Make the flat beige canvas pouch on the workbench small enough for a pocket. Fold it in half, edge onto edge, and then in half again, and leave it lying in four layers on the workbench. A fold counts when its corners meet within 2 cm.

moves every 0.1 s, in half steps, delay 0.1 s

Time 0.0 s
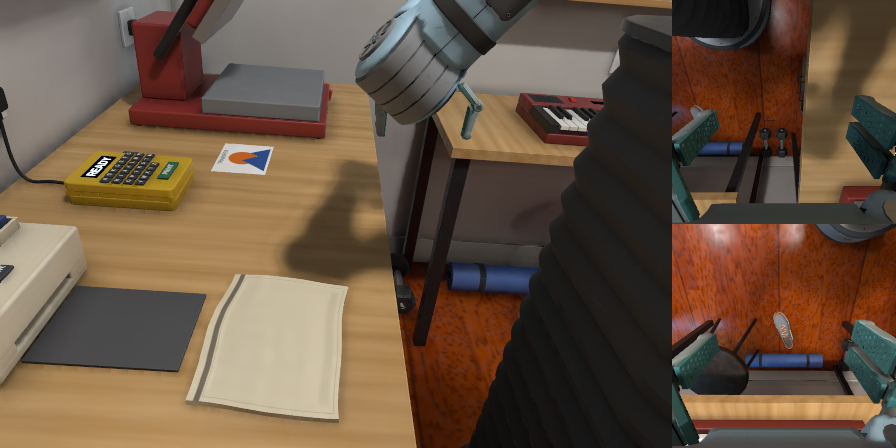C533 R707581458500600500400500502120e698533399 L537571422500600500400500502120e519534369

hold
R500494500 L500494500
R500480500e500482500 L500480500e500482500
R500464500e500464500 L500464500e500464500
R500454500e500452500 L500454500e501452498
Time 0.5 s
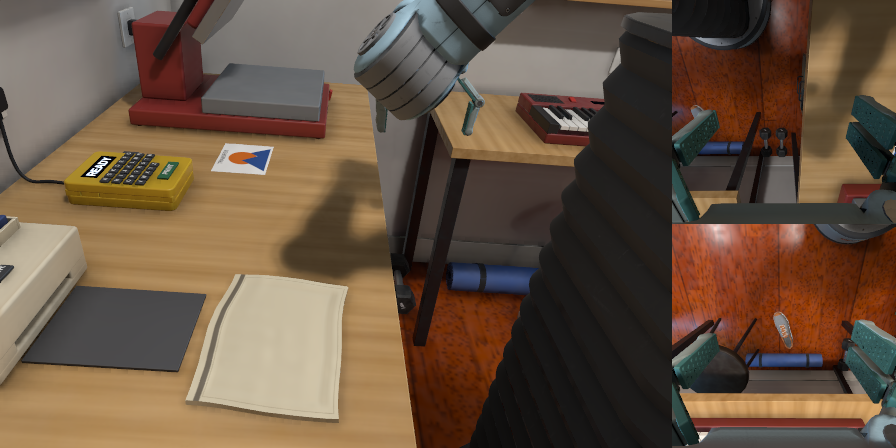C533 R707577458500600500400500502120e698530399 L537567422500600500400500502120e518531369

R501458498e500454500 L501458498e503454499
R501468498e498462499 L501468498e503464497
R500484500e498478499 L500484500e503480497
hold
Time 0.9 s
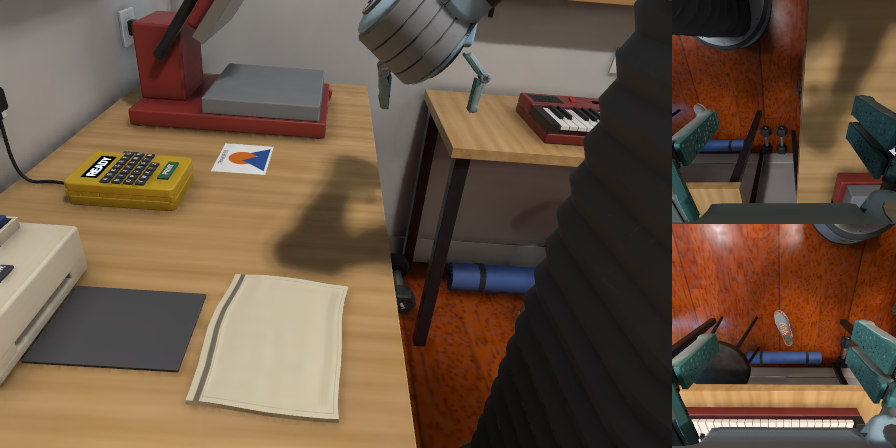C533 R707570458500600500400500502120e698522399 L537560422500600500400500502120e519523369

L500502500
hold
hold
L491508476497500501493
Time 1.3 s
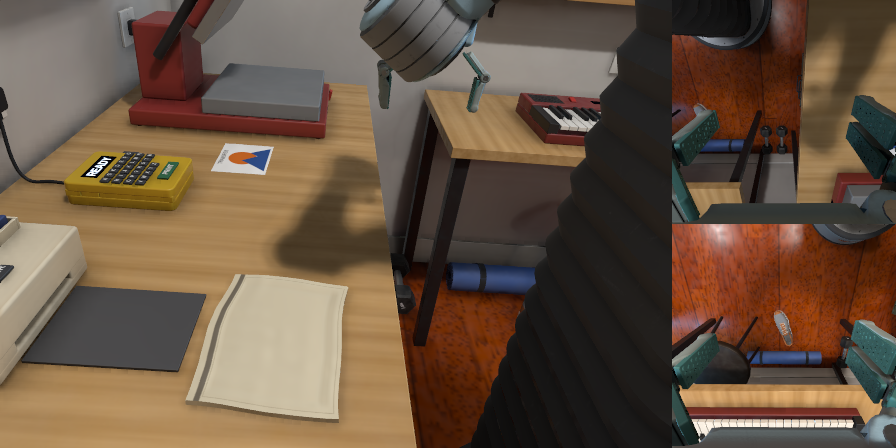C533 R707570458500600500400500502120e698522399 L537561422500600500400500502120e519523369

L481518448494500505483
L470528423490500505500
L464532413487502507480
L462534406487502507500
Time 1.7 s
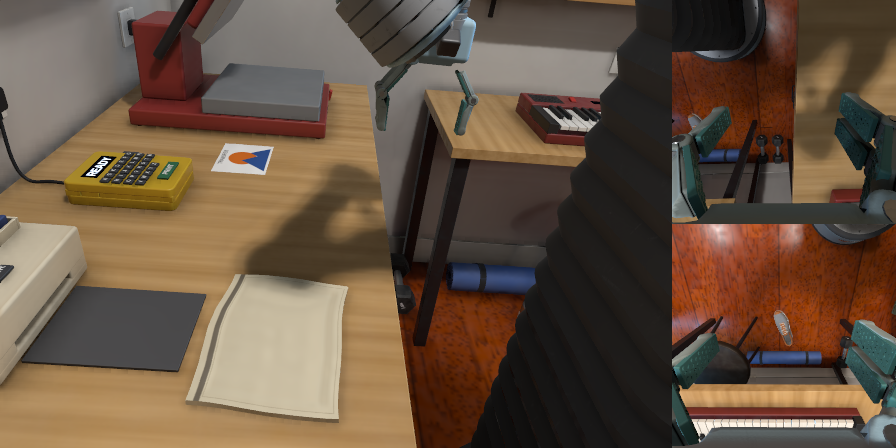C533 R707570458500600500400500502120e698522399 L532566408496600494400496502095e510515357

L462534406487500507486
L462534406487500507500
L462534406487500508486
L462534406487500508500
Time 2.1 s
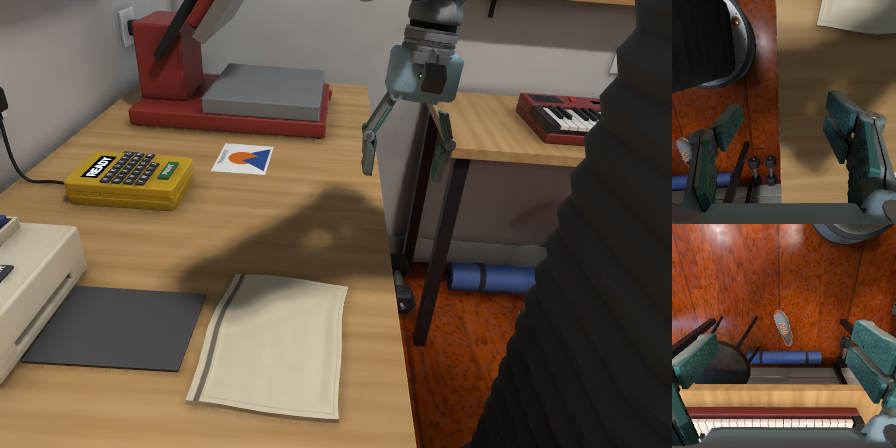C533 R707570458500600500400500502120e698522399 L524574389491599486400491503074e501500347

L461534404487500508487
L461534404486502506500
L462534406486502506487
L462534408487500508500
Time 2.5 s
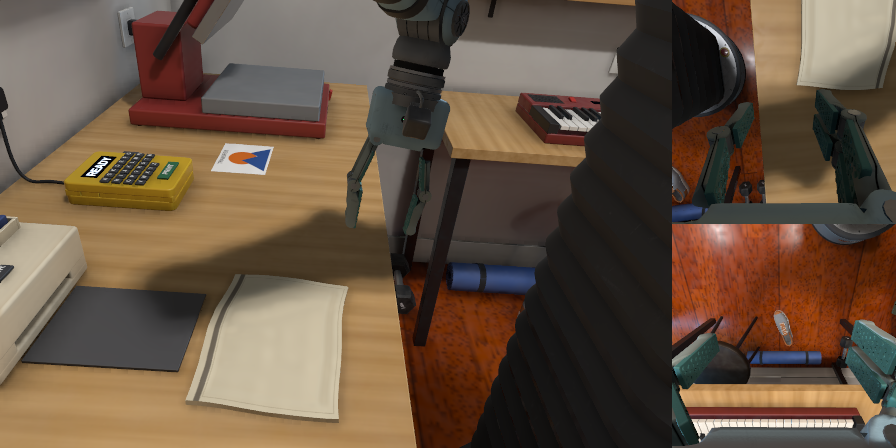C533 R707570458500600500400500502120e698522399 L517581369486597478401487505053e498490341

L462534406487500508487
L462534406487500508500
L466534409487500508492
L470528421489500507500
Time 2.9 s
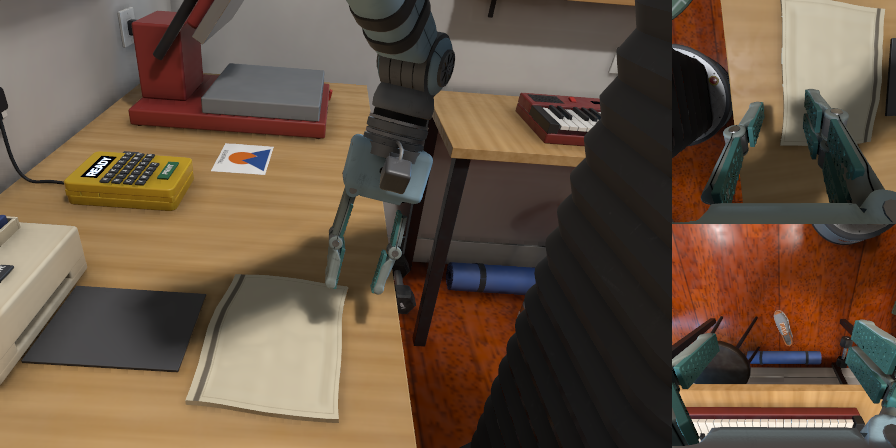C533 R707570458500600500400500502120e698522399 L509589350481593469402482507034e502490332

L477520440492500506500
L487510469
hold
hold
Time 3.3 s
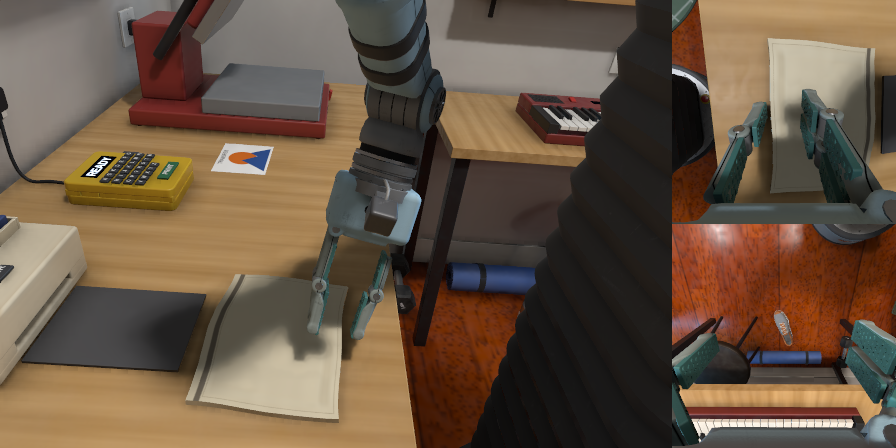C533 R707570458500600500400500502120e698522399 L506592342479592466402480507035e505491328

hold
hold
hold
L501522511
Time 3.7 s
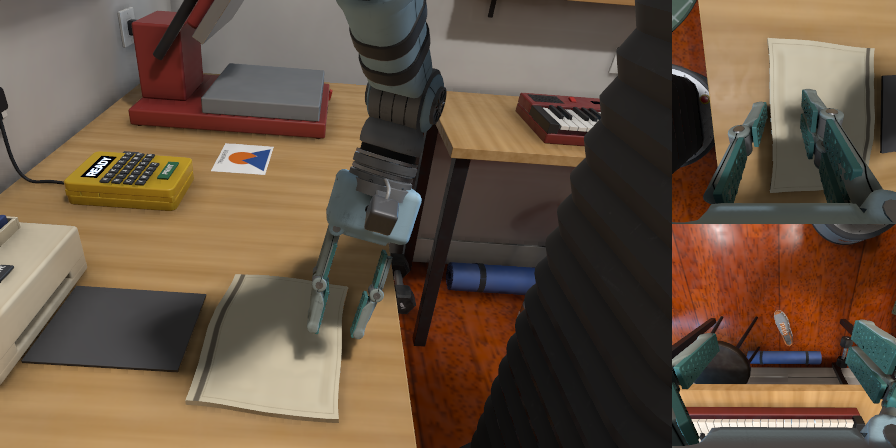C533 R707570458500600500400500502120e698522399 L506592342479592466402480507035e505491328

L502542520
L503542518
L502528507
L501520503
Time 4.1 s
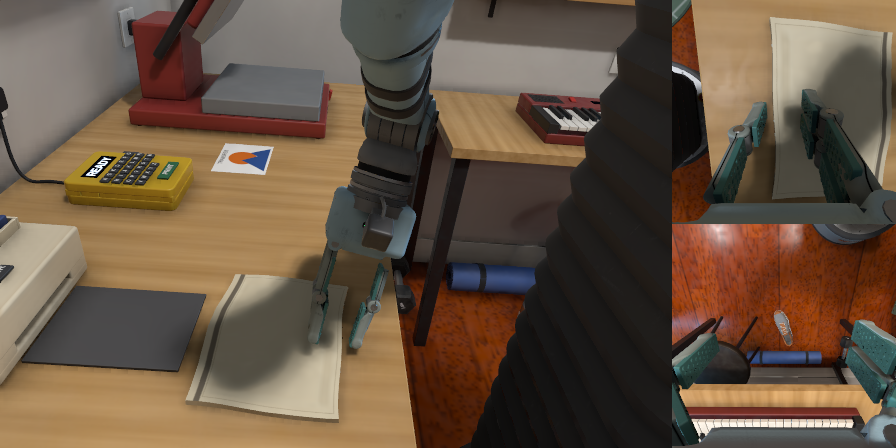C533 R707570458500600500400500502120e698522399 L506599345479592466402480507035e512501325

L502516501
L498516499
L496514501
hold
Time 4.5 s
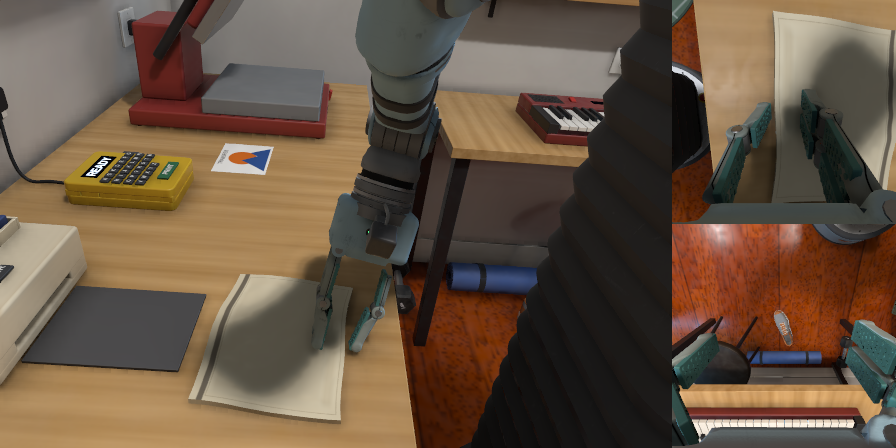C533 R708570458500600500400500502120e698522399 L507600344479592466402480507034e513503325

hold
L487510502
L483508501499500502490
L480510502
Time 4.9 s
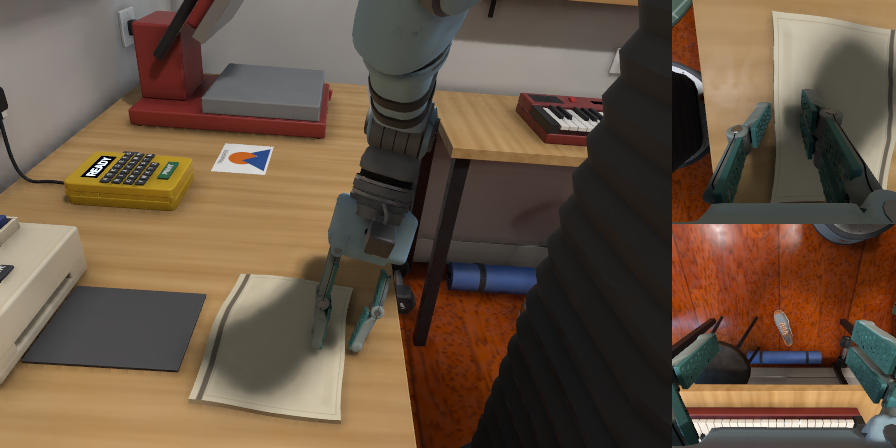C533 R708570458500600500400500502120e698522399 L507600345480592465402481507032e512502326

L479512502501500503484
L479512500
L484512499502500501490
L487512500499500502500
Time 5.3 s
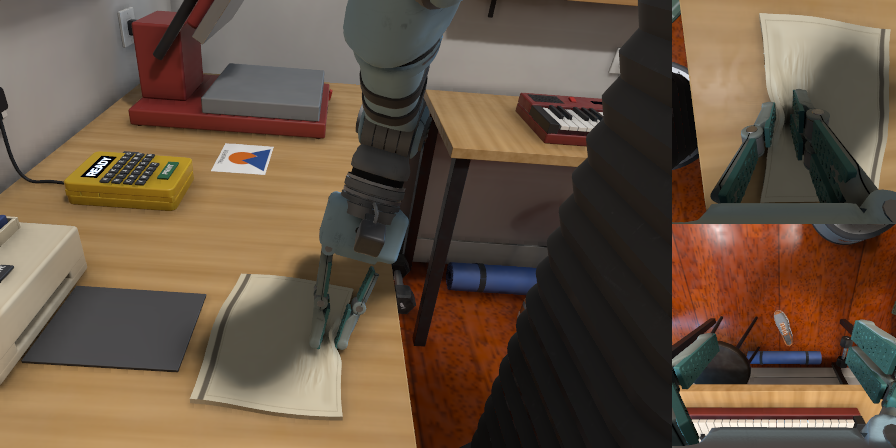C533 R708570458500600500400500502120e698522399 L503600345478591466402480507011e511501326

L494512500499500502494
L496512501501500504495
L496510501
L489496501499500497500
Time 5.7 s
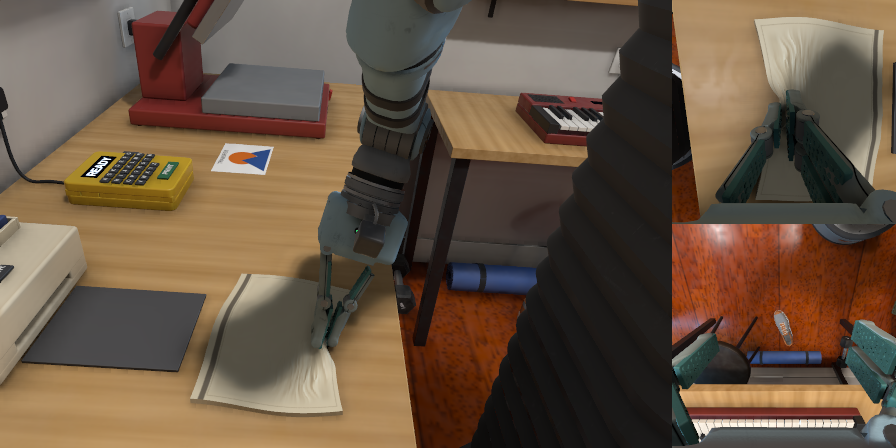C533 R708570458500600500400500502120e698522399 L503600345475591466403476507004e512502326

L481478500498500493500
L470466501500498494490
L464466501
L453478502498496499500
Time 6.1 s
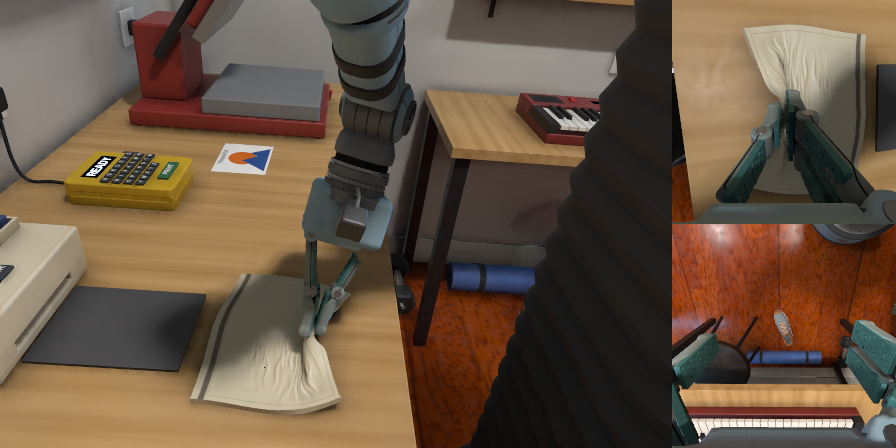C533 R707570458500600500400500502120e698522399 L498595345479592466402480506003e503492331

L446488504
L440500504499496502500
L440512504
L444520503501496503500
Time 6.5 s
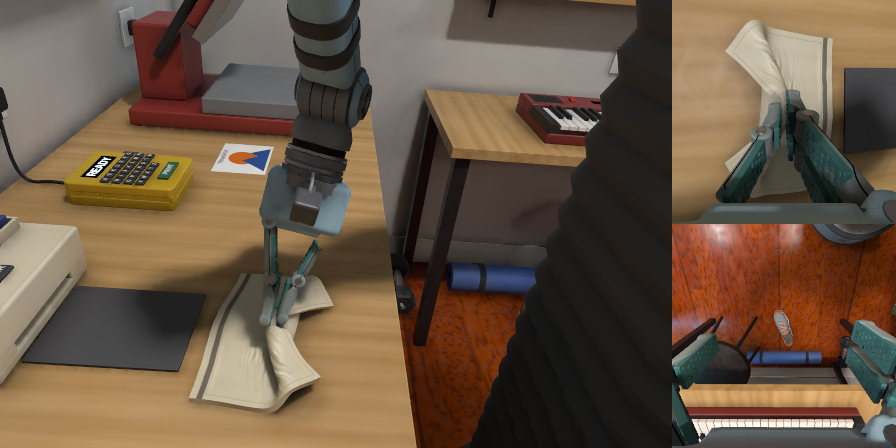C533 R707570458500600500400500502120e698522399 L486594346480591465402480504003e499489337

L451522501
L462516501
L475510500500500500500
L489504503
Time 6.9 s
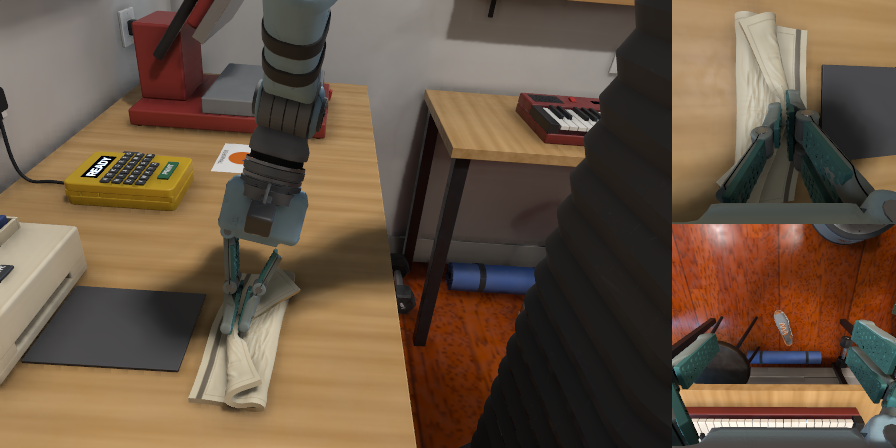C533 R707570458500600500400500502120e698522399 L477598346480591465402480502003e501494338

L497502501
hold
hold
hold
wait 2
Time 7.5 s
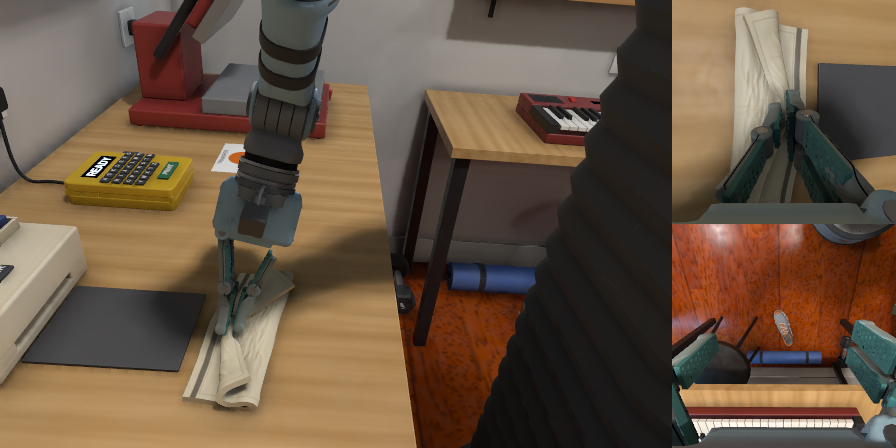C533 R707570458500600500400500502120e698522399 L477598346480591465402480502003e501494338

hold
hold
L500500500500498500511
hold
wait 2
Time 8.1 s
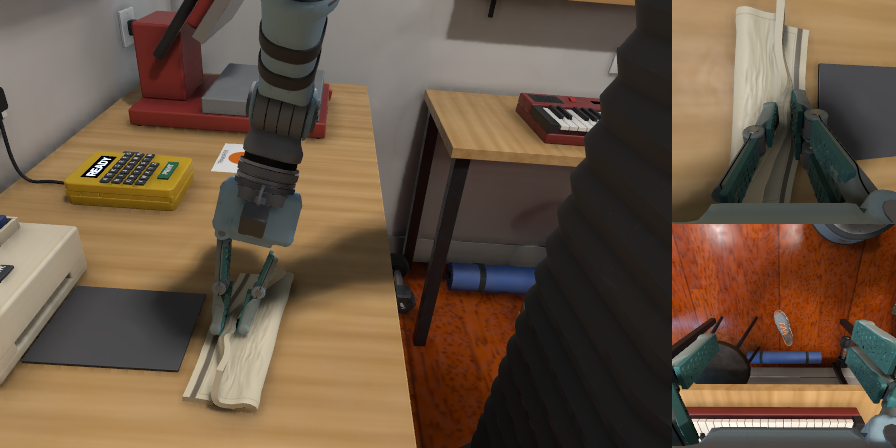C533 R707570458500600500400500502120e698522399 L477598346480591464402480502014e501494338

L496498499501500503503
L489494501501500509500
L481490500501502511515
L477488501500502513500
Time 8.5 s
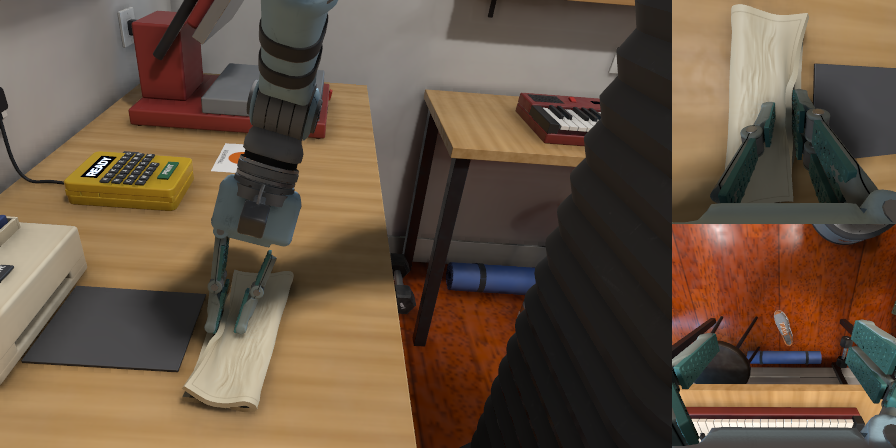C533 R707570458500600500400500502120e698522399 L475597347476591465403475502025e501493338

L473492500499500510523
L471494499
L475492500
L483482501
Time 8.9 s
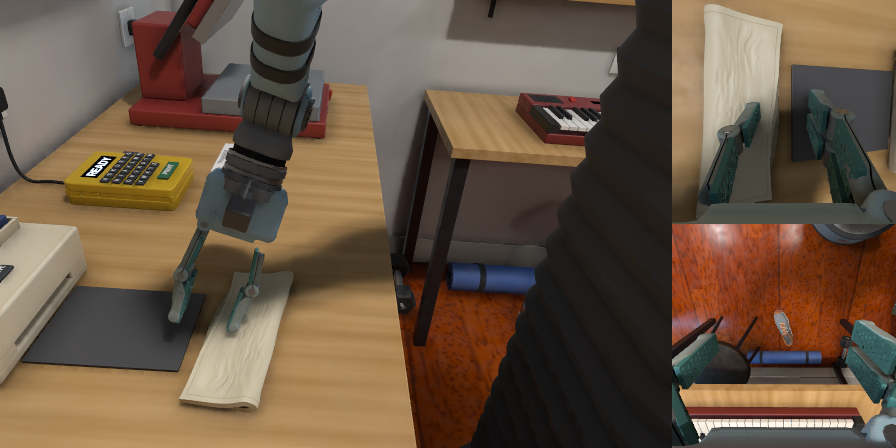C533 R707570458500600500400500502120e698522399 L470595347472589465404471502048e500493339

L492470499497500501500
L504462499
L511468499
L508484501
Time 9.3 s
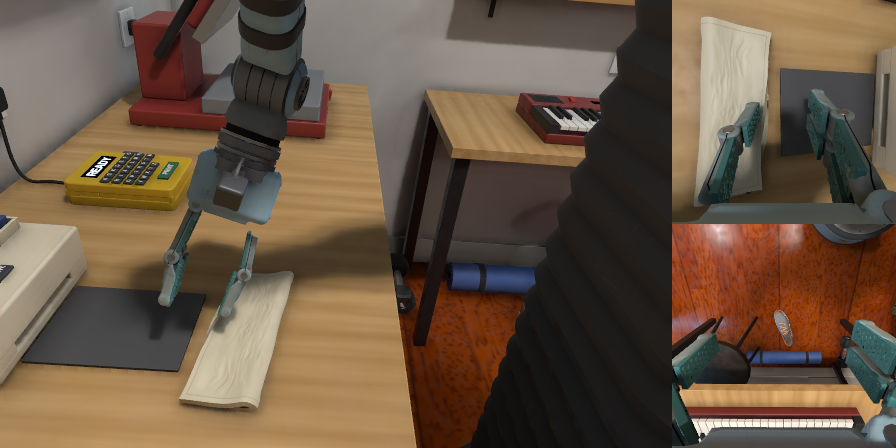C533 R707570458500600500400500502120e698522399 L469589347471589464405470502048e495483344

L504496501
hold
hold
L506500508495518490500
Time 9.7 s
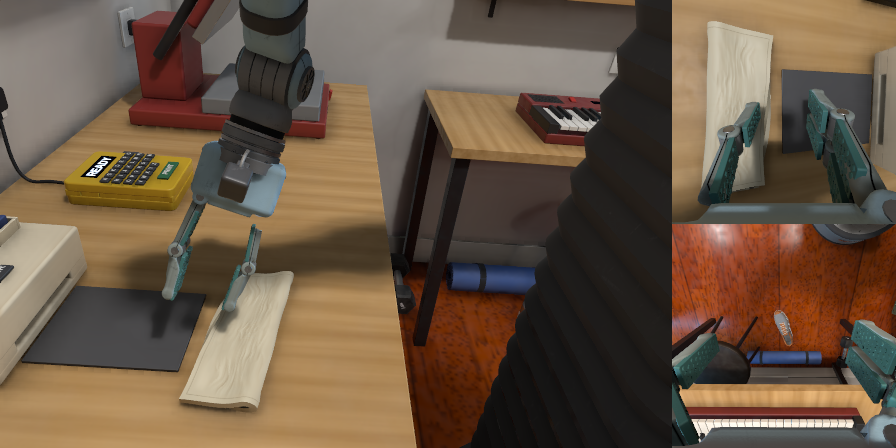C533 R707570458500600500400500502120e698522399 L470588347472589464404470502048e494482345

L513500519492536479497
L519500531491554468500
L524502537491564463500
L526504538493568462500
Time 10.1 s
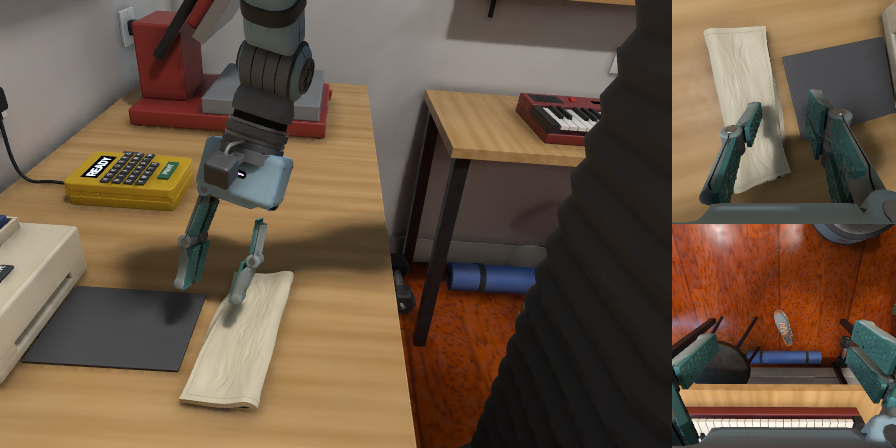C533 R707570458500600500400500502120e698522399 L473589352478592467407491537045e494481348

L524504537496570461500
L522504536499570462500
L523504539503572465497
L524506537506572468500
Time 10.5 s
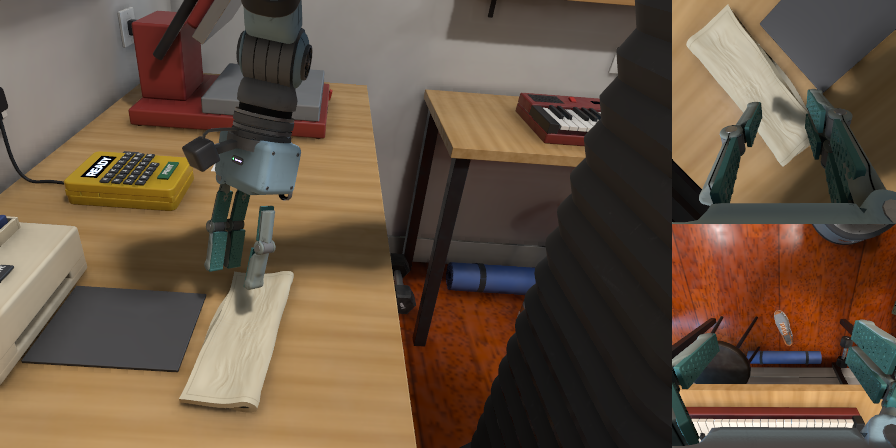C533 R707570458500600500400500502120e698522399 L478589360488596474437513577042e493480351

L524506537506574468500
L522508536508572469500
L522510536511572472500
L520508529511562478500
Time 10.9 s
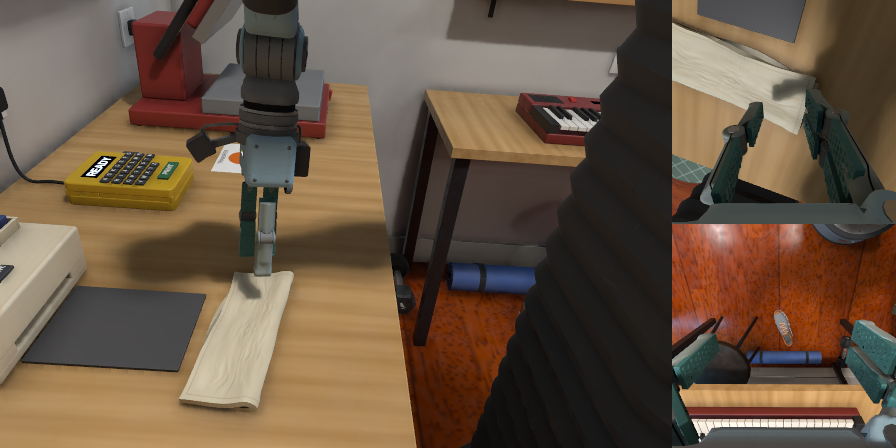C533 R707570458500600500400500502120e698522399 L483591368498599483487516598042e493481350

L516506522509548484497
L508504513505526491500
hold
L500500500
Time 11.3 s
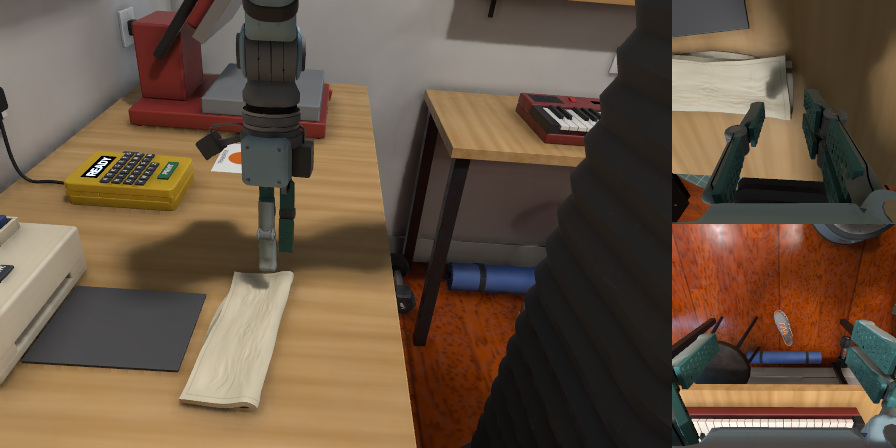C533 R707570458500600500400500502120e698522399 L485592371502599487511513599039e494483349

hold
hold
hold
L504520501
L507538504
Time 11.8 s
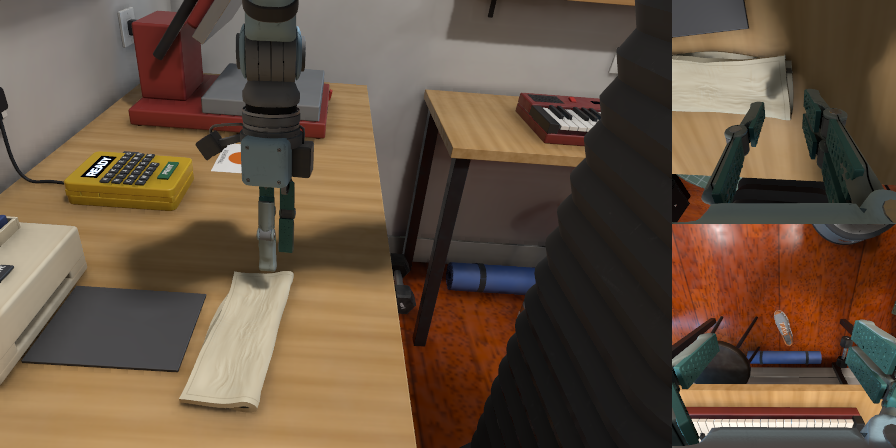C533 R707570458500600500400500502120e698522399 L485593371502599487511513599039e495485348

L510542503
L504534501
L502526501
L502516501
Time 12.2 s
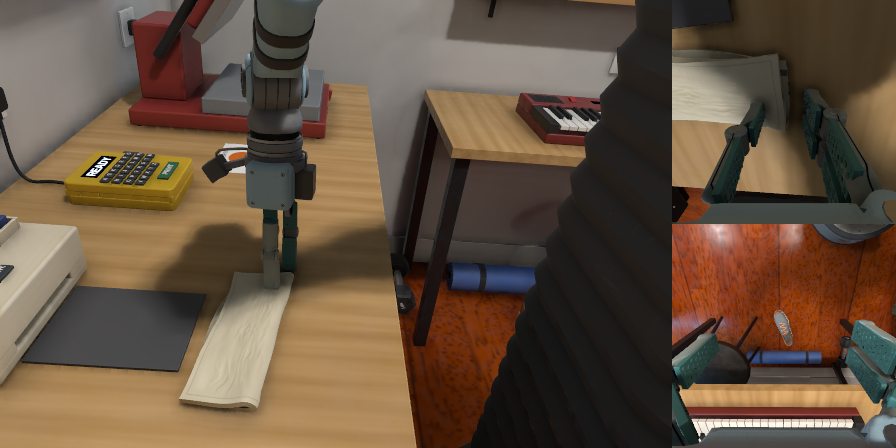C533 R707570458500600500400500502120e698522399 L486600372502599487510513599039e500497344

L500510494
L500510487501500498490
L499512483
L497512482499500497481
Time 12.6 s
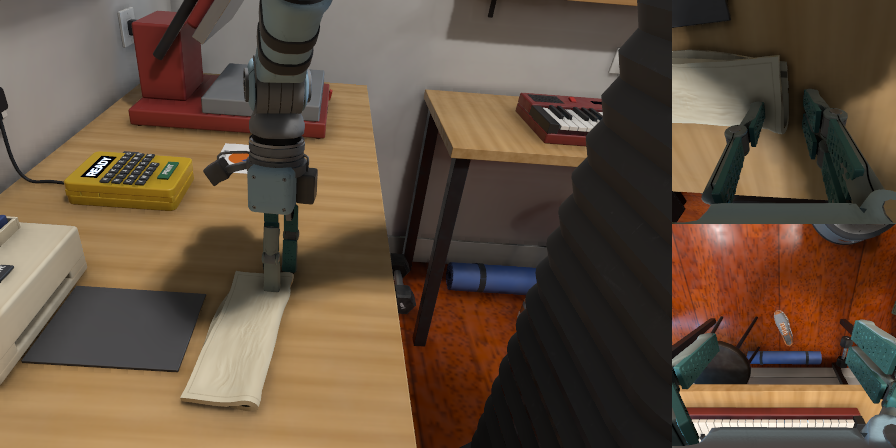C533 R708570458500600500400500502120e698522399 L486600371501599489511511599034e500496343

L496514478
L497512484498500499490
R496498499 L498514487496500499500
L498512493496500499493
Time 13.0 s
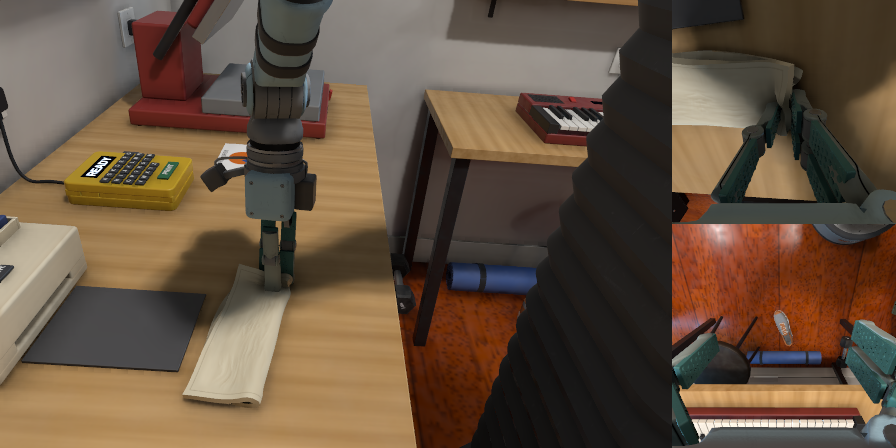C533 R708570458500600500400500502120e698522399 L486601368501599487511513599010e501497342

L498512493494498498494
L498508493
L496484486496500499500
L495460477494500498500
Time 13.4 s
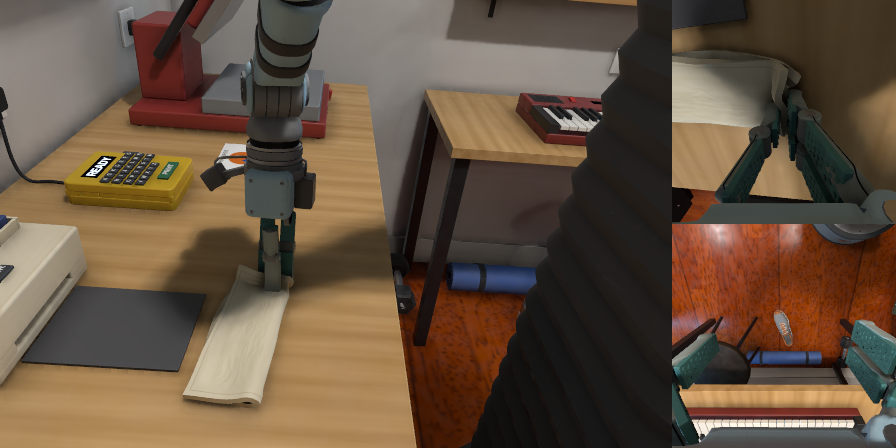C533 R708570458500600500400500502120e698522399 L486600367502599484511516598006e500495343

L495446463489500496500
L497446449480500496490
L496460432472500495500
L494478420469500499500
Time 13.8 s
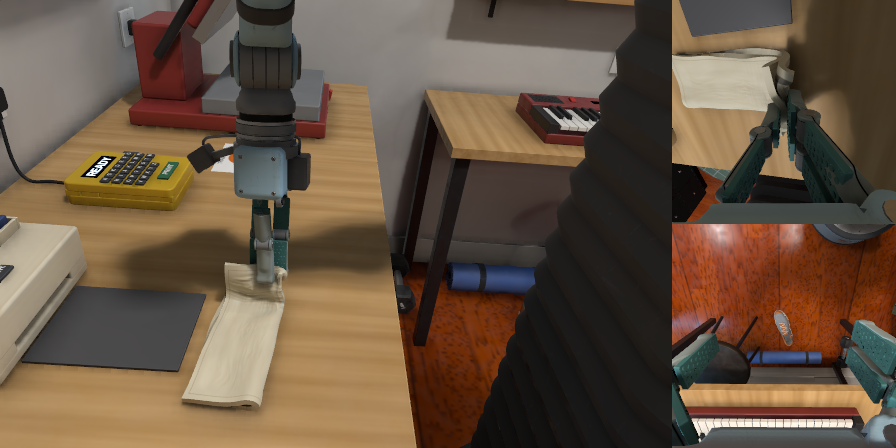C533 R707570458500600500400500502120e698522399 L485590357503596473512526596005e493480350

L492496413475500500500
L492510412482500503500
L492522420490500505500
L491526428492500506500
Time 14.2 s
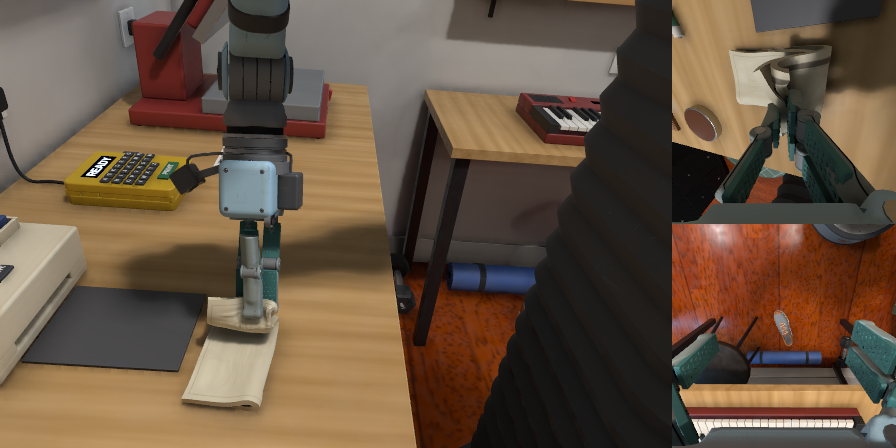C533 R707570458500600500400500502120e698522399 L483592340503592461511538592005e496484342

L495520442494500506500
L497512457498502506500
L499504477
L499500491499500502500
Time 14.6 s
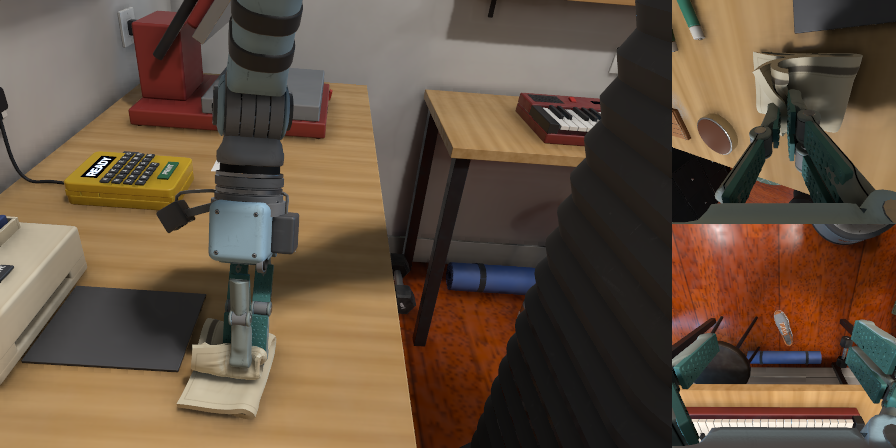C533 R707570458500600500400500502120e698522399 L482595331499592460510540591005e499487336

hold
L500500500
hold
L500500500500500500510
L500500500500500500509
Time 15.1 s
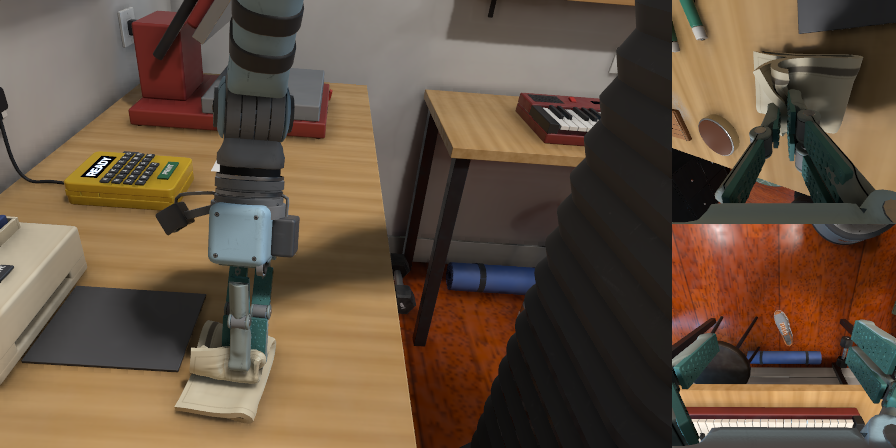C533 R707570458500600500400500502120e698522399 L482595331499591459510540591005e499487336

hold
hold
hold
hold
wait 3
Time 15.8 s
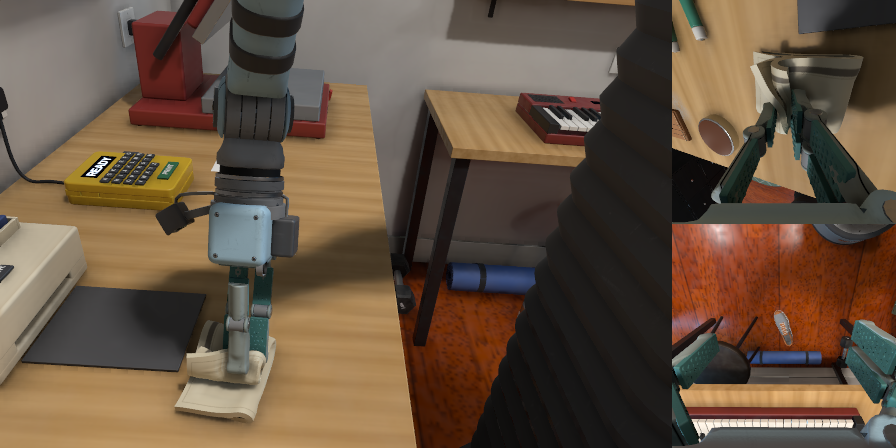C533 R707570458500600500400500502120e698522399 L482595331499591459510540591014e499487336

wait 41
L501498498498500499503
L499494491496500501500
L498488485491500501519
L497482482487500502500
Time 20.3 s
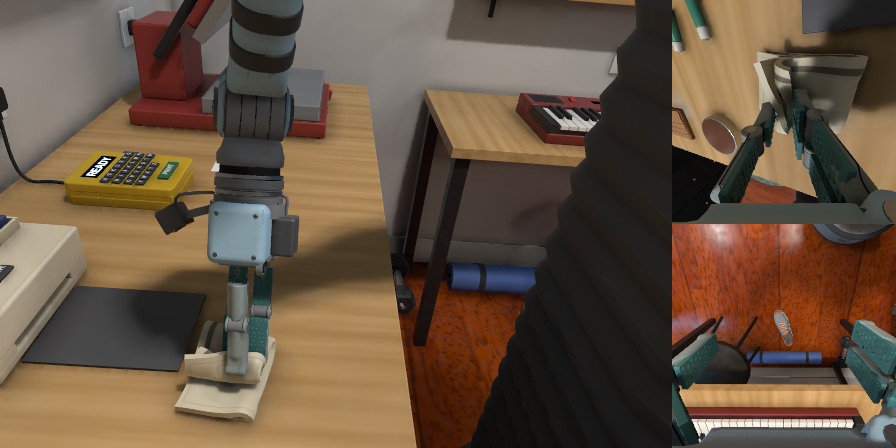C533 R707570458500600500400500502120e698522399 L482594329499590457510543590025e498487337

L498478485485500502532
L503466503482500498500
L507456525478500495516
L513452552480500496500
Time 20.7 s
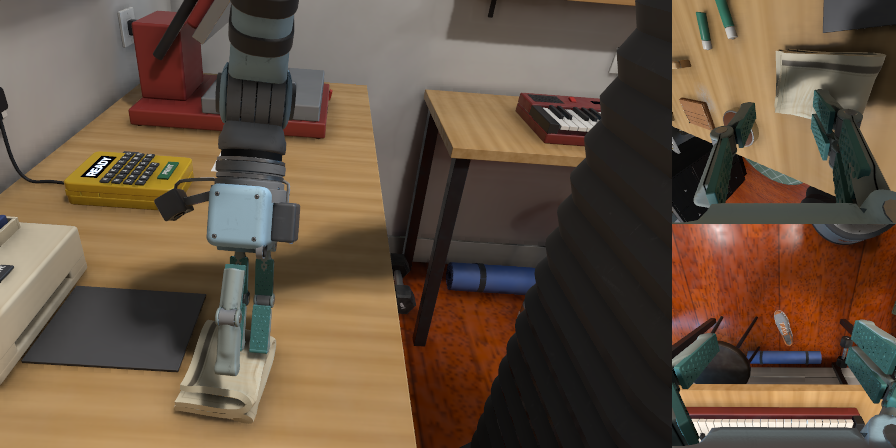C533 R707570457500600500400500502120e698522399 L482587330499584446510554583060e496483342

L518458575490498499504
L522464589
L524474589504500499504
L525482594511500499500
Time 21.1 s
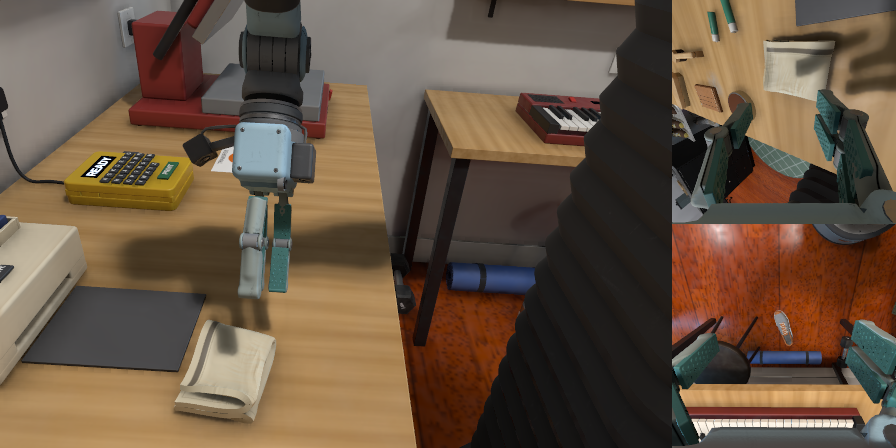C533 R707570458500600500400500502120e698522399 L486580347499582443510557582068e492478355

L524488589515500500500
L520492576515498500500
L517496558515498498500e496480539
L511500533e498486527
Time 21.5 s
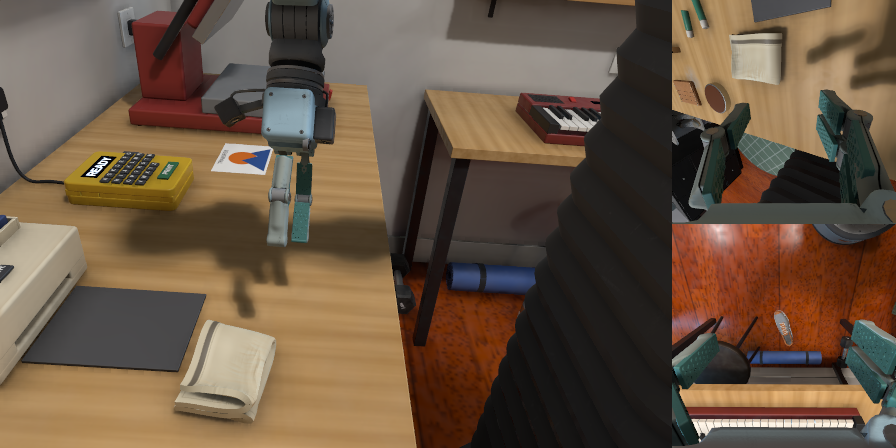C533 R707570458500600500400500502120e698522399 L490578362498587451510549587068e491474363

Le500494513
hold
hold
L500500500
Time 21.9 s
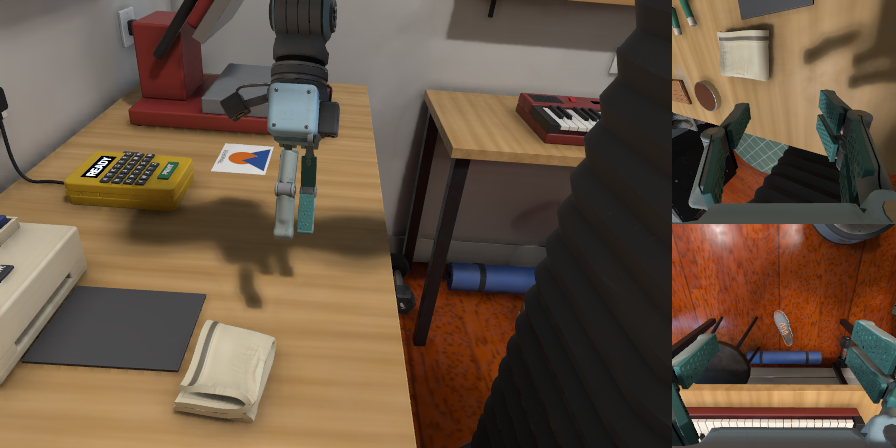C533 R707570458500600500400500502120e698522399 L491578364499588452510548587068e491473365

hold
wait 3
L500500500
hold
hold
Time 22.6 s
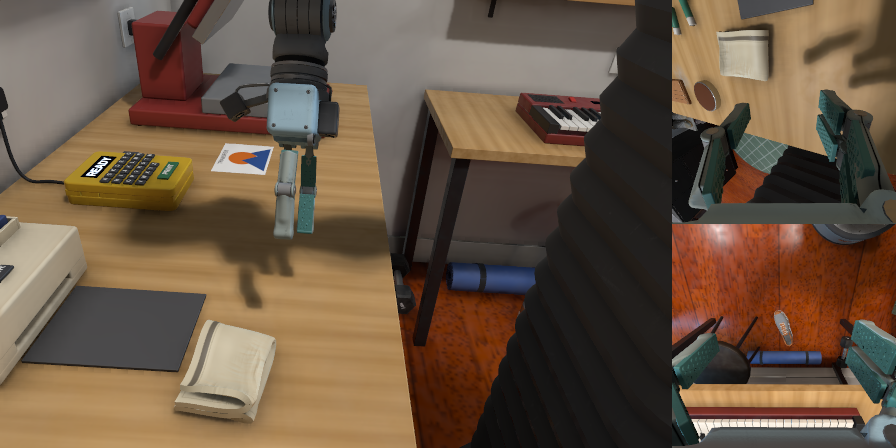C533 R707570458500600500400500502120e698522399 L491578364499588452510547587068e491473364

hold
hold
hold
hold
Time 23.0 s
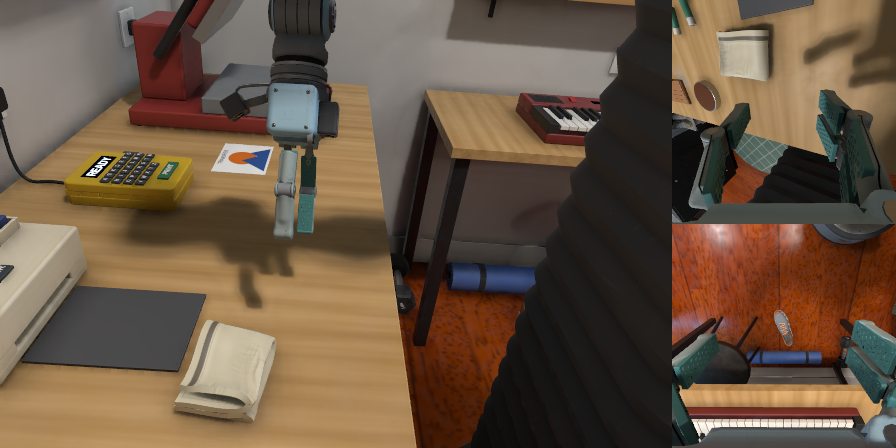C533 R707570458500600500400500502120e698522399 L491578364499588452510547588068e491473364

hold
hold
hold
hold
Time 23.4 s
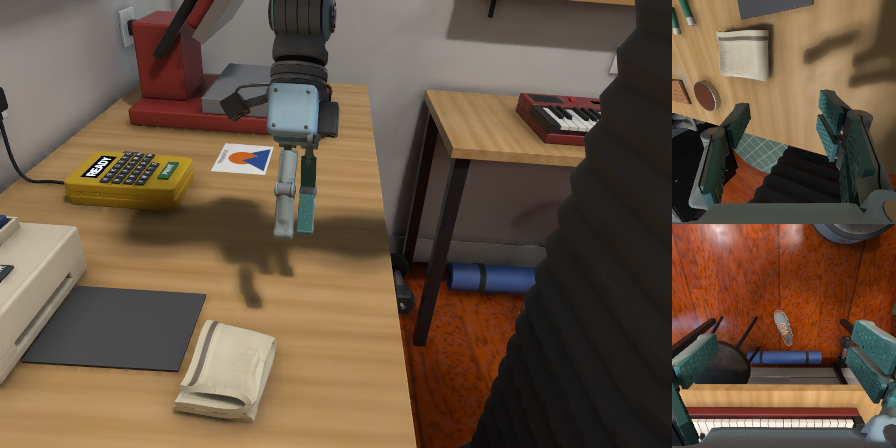C533 R707570458500600500400500502120e698522399 L491578364499588452510547588068e491473364

done
